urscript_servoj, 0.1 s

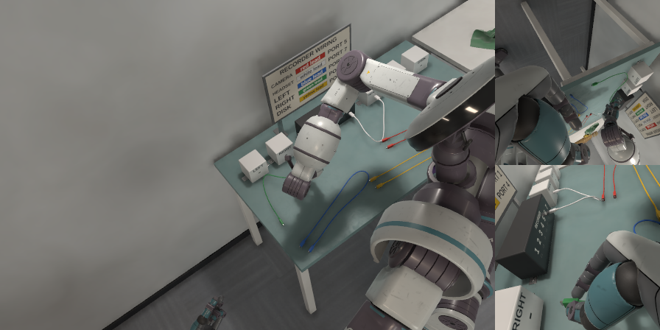R joints 86 27 -120 101 50 -104 -123, 604 -219 85, 70 -33 -64, -59 -77 -24, 0, tips 23 45 152, 24 72 154, 9 56 80. L joints 34 66 -46 71 152 -86 63, 538 433 215, -4 -91 41, -3 41 91, 11, tips 21 -36 153, 23 -80 155, 9 -54 93. Torso joints 552. Base. Camera -31 666 1560, 45 -43 -79, -83 -52 -19
servoj([1.4982, 0.4791, -2.0947, 1.7623, 0.8762, -1.8226, -2.1484]) # right
rq_move(255) # right
set_thumb([0.023, 0.045, 0.152]) # right
set_index([0.024, 0.072, 0.154]) # right
set_middle([0.009, 0.056, 0.080]) # right
servoj([0.5988, 1.1570, -0.8059, 1.2428, 2.6533, -1.5078, 1.0920]) # left
rq_move(231) # left
set_thumb([0.021, -0.036, 0.153]) # left
set_index([0.023, -0.080, 0.155]) # left
set_middle([0.009, -0.054, 0.093]) # left
set_torso([0.552])
set_base([0.000, 0.000, 0.0000])

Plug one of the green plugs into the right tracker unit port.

servoj([1.5280, 0.5573, -2.0735, 1.8462, 0.8301, -1.7273, -2.0986]) # right
set_thumb([0.024, 0.049, 0.151]) # right
set_index([0.024, 0.069, 0.153]) # right
set_middle([0.009, 0.056, 0.079]) # right
servoj([0.5999, 1.1578, -0.8053, 1.2442, 2.6532, -1.5075, 1.0926]) # left
rq_move(232) # left
set_middle([0.009, -0.054, 0.092]) # left
set_base([0.000, 0.000, 0.0002])
